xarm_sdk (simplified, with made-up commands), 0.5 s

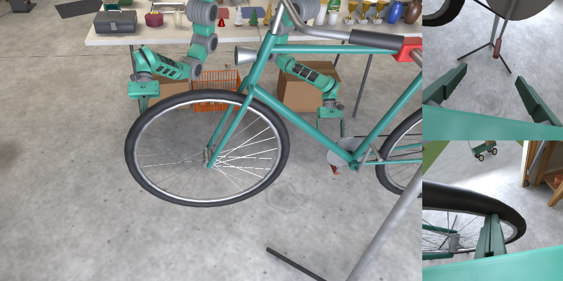R 585 -471 947, 85 0 -52, 0 -100 0, 0. L 370 366 625, 70 0 -72, 0 -100 0, 104. Base. Camera 1510 -285 1700, -73 4 -69, 6 100 0
right.set_servo_cartesian([584.5, -470.8, 946.8, -179.8, -58.5, -0.1])
right.set_gripper_position(0)
left.set_servo_cartesian([370.2, 366.4, 624.8, -179.9, -44.1, -0.1])
left.set_gripper_position(850)
base.move(0.0, 0.0, 0.0)

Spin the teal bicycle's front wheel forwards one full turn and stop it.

right.set_servo_cartesian([589.3, -540.8, 832.9, -179.9, -53.2, -0.4])
left.set_servo_cartesian([373.7, 365.0, 625.2, -179.9, -44.2, 0.0])
